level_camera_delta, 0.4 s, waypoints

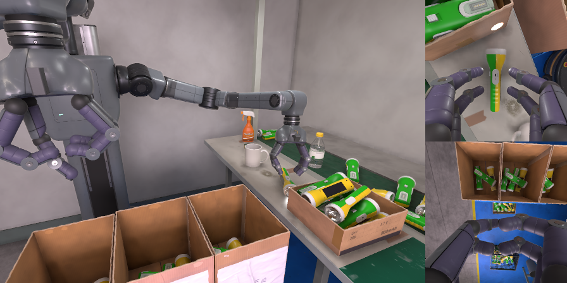R -228 158 315, 0 100 0, 91 0 41, 0, tips 0 0 176, 22 14 130, -22 14 130, -22 -13 130. L 292 401 776, -2 98 -18, -99 -1 10, 49, tips 22 33 176, 22 -35 175, -22 -35 175, -22 34 175. Camera 481, 0 34 94, 100 1 0

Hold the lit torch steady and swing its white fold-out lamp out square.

R500500500t500499500i500500500m500500500r500500500 L499541494500500500501t500501500i500500501m500500501r500500501
